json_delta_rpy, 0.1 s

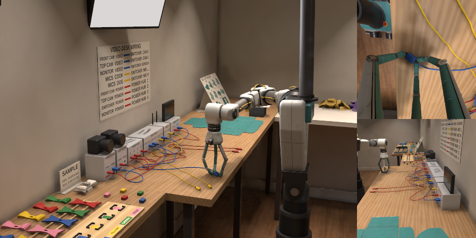R 397 -186 14, -1 1 -100, 91 -42 -1, 24, tips 0 -42 199, 6 3 200, -6 3 200. Base. Camera -145 1704 717, 35 -91 -22, -93 -36 0

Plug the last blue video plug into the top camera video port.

{"arm": {"rotation": {"roll": 2.1, "pitch": 4.5, "yaw": 0.1}, "grip": 0.12, "thumb": {"thumb_x": 0.0, "thumb_y": 1.4, "thumb_z": 0.4}}}
